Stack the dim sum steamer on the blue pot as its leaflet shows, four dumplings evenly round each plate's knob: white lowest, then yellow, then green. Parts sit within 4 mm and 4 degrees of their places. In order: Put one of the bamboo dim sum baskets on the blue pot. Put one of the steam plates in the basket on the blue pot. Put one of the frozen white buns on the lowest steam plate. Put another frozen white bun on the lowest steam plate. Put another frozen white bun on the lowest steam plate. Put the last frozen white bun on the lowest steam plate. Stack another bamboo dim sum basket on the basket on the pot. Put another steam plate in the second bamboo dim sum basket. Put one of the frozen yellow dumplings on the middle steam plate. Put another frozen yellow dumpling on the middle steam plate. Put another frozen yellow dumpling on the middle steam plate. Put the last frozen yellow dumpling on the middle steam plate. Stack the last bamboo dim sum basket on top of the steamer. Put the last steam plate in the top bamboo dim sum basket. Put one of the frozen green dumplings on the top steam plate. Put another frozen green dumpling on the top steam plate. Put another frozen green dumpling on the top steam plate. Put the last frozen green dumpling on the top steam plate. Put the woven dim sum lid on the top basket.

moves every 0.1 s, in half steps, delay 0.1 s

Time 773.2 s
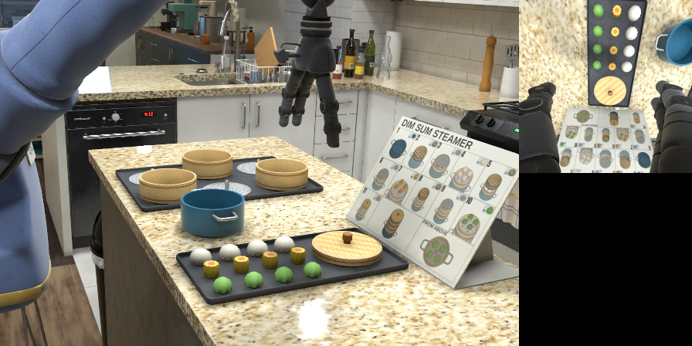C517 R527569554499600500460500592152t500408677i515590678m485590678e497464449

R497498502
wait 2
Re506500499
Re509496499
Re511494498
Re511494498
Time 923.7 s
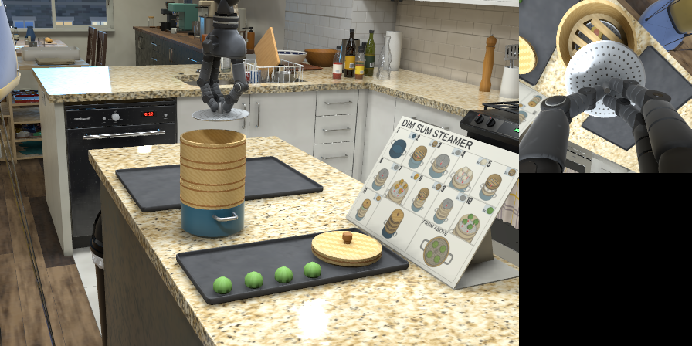C517 R478572624497600501416497554001t500487677i515514679m485507677e446454529

R483530436e475524445
R490536467e491526473
R494532490e500524488
R497516502e503514498
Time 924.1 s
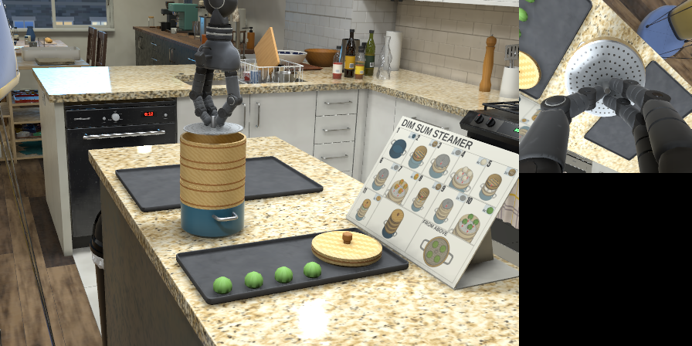C517 R476579612497600501416497554000t500487677i515514679m485507677e440458517

Re501506497
R497496502500502500500
hold
hold
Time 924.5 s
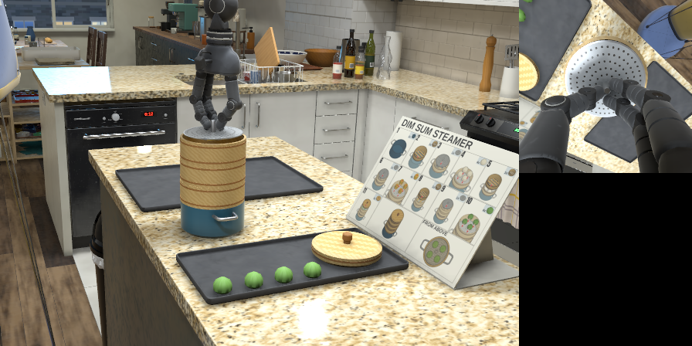C517 R476580612496600500416497554000t500487677i515514679m485507677e440459517

hold
hold
R498496504
R499496505
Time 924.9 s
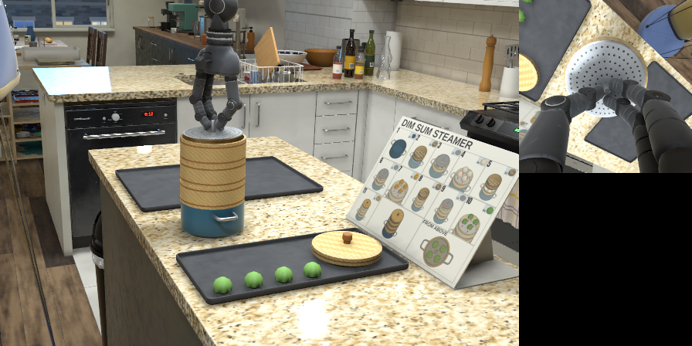C517 R476580612496600500416497554000t500487677i515514679m485507677e440459517

hold
hold
R497496502
hold
R497500502
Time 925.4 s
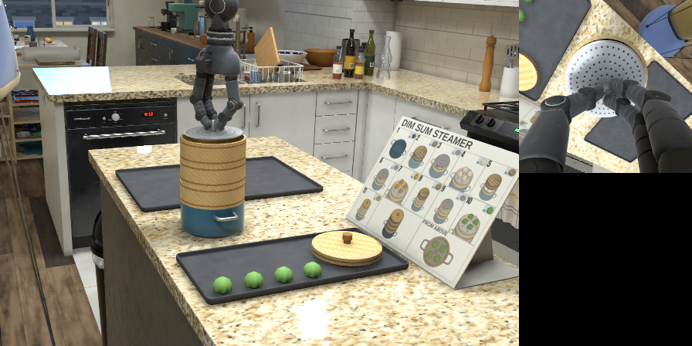C517 R476580613496600500416497554000t500487677i515514679m485507677e441459517

R497508502499504503500
R498516501499506503500
R498522501
R497526502
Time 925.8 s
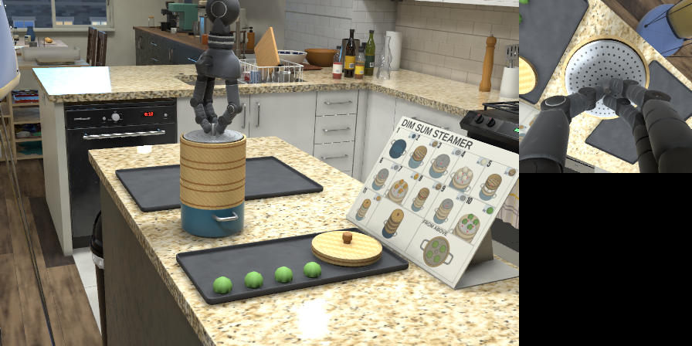C517 R476583613495600500418496557000t500487677i515514679m485507677e441461518

R497530502
R497532502e505518501
R497532502e505516501
R497526502
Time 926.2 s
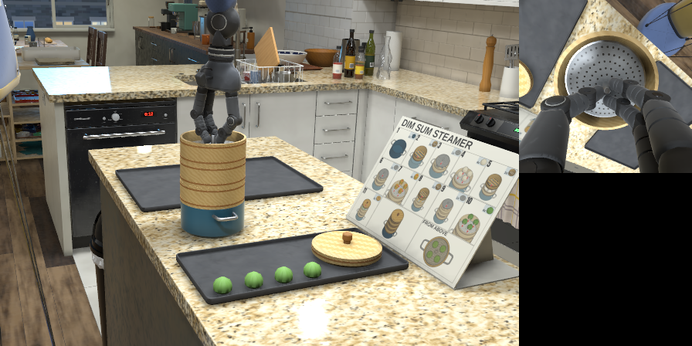C517 R476590612495600500418496557000t500487677i515514679m485507677e443464519

R498516504
R497508502
hold
R497498502
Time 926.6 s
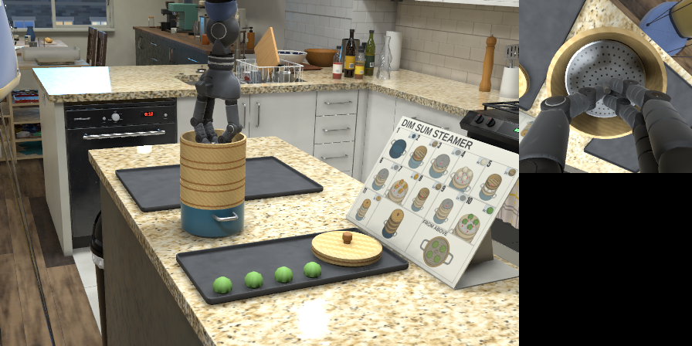C517 R476594613495600500418496557000t500487677i515514679m485507677e444466519

hold
hold
Rt500501500i500497499
Rt500501500i500499500
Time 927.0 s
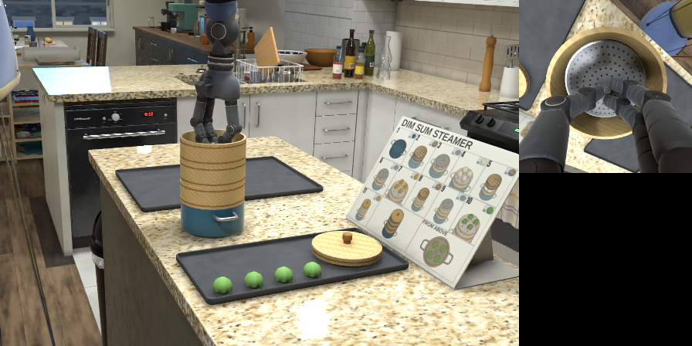C517 R476594613495600500418496557001t500487677i515514679m485507677e444466519

Rt500499500i500502500m500502500
Rt500497500i500503500m500503500
Rt500496499i500504499m500505500
Rt500493499i500507499m500510500
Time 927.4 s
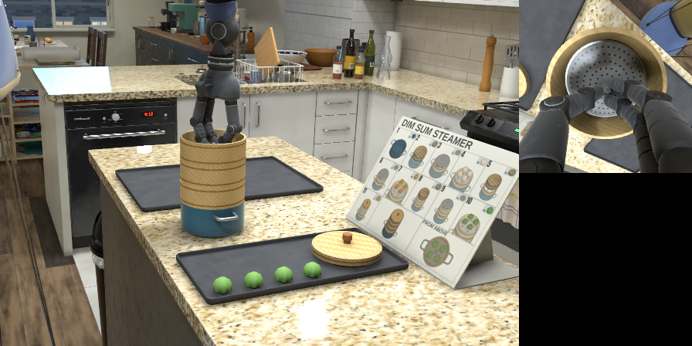C517 R476594613495600500418496557005t500485677i515516679m485509677e444466519

Rt500495500i500503500m500509501
Ri500501500m500507501
hold
hold
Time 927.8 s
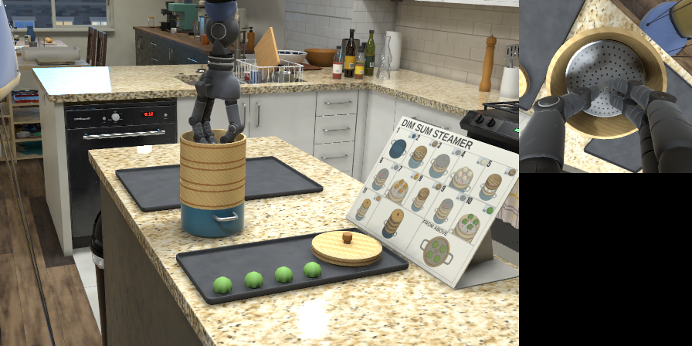C517 R476594613495600500418496557017t500479677i515520678m485518678e444466519

Rm500501500
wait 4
R496498500
hold
hold
hold
R498474501
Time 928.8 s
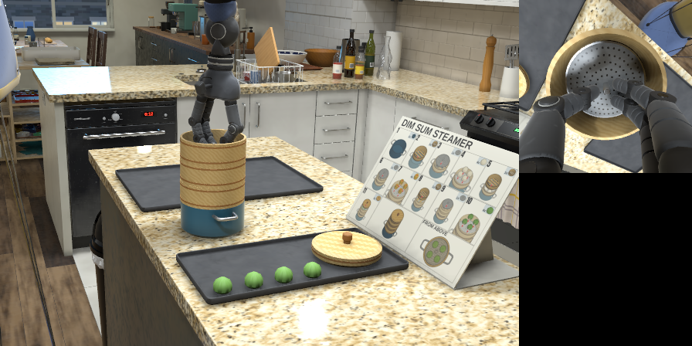C517 R476594612495600500418496557018t500479677i515520678m485519678e444467519

R498450501500498500500
R500426488500494500500
R500418468500488500500t500496500i500503500m500504500e466462466
R504438435502482499500t500490500i500509500m500510500e452474445
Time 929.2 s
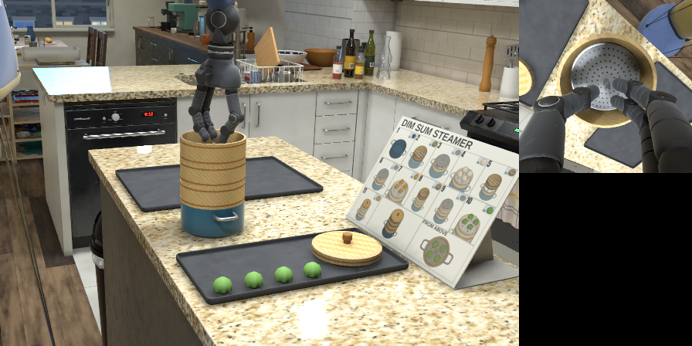C517 R476586611495600500417496555018t500479677i515520678m485519678e441463517

R508470407500478500500m500509500e446494432
R509500393500476500500e444512428
R511512392499474498500e446520432
R508522395499472498500e449526437
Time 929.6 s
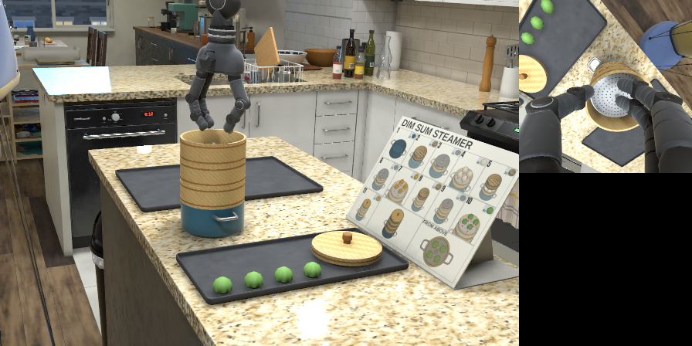C517 R478578593496600501409496541036t500470677i515528678m485528678e430459503

R508528398499472498500e452530442
R507534401499472498500e451530443
R507540401499470498500e455534450
R508544403499470498500e458534455
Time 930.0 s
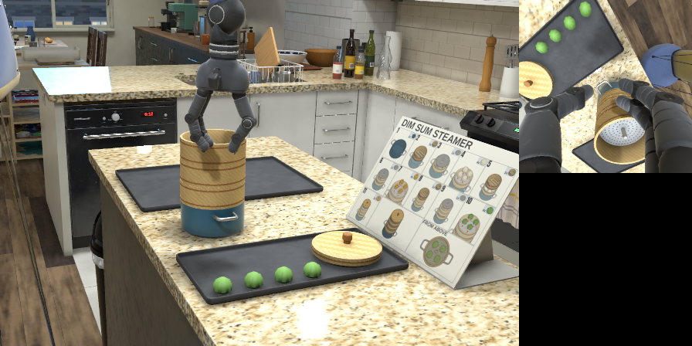C517 R481584571497600501402497522037t500469677i515529678m485529678e419465490

R509548404500470496500e457534458
R508552407500470496500e463536464
R506558411498472497500e467536468
R507564417498472497500e473536474
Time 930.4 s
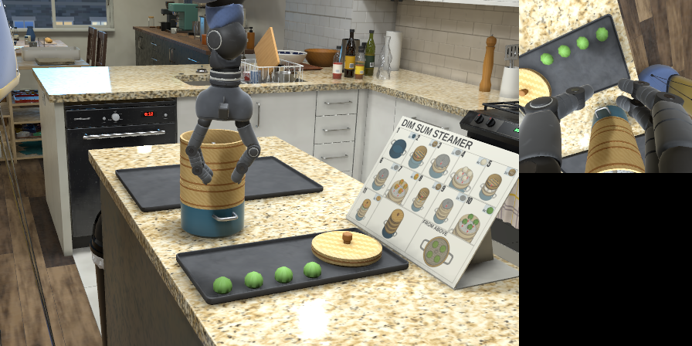C517 R484595550498600501400498499037t500469677i515529678m485529678e410472481

R506572423498472497500e479534480
R505578430498474497500e487532486
R504584440501476497500
R500582461501480497500e498548492
